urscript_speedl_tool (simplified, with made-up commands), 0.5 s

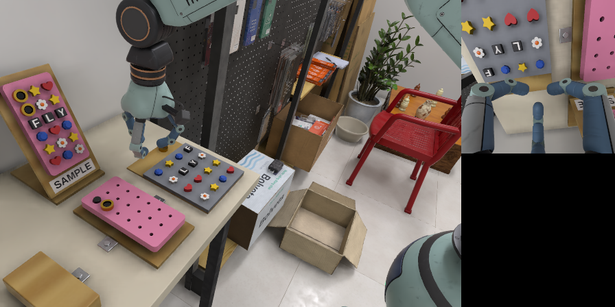R -109 409 526, -1 100 -1, -93 -1 -36, 32, tips 0 -24 132, 21 12 132, -21 12 132. Base. Camera 464, 9 60 79, 99 -15 0

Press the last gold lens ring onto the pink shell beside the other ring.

speedl(in_tool([-0.098, -0.075, 0.058, 0.01, 0.01, -0.28]), a=5)
rq_move(198)
set_thumb([0.000, 0.000, 0.000])
set_index([0.000, 0.000, 0.000])
set_middle([0.000, 0.000, 0.000])
set_base([0.000, 0.000, 0.000])
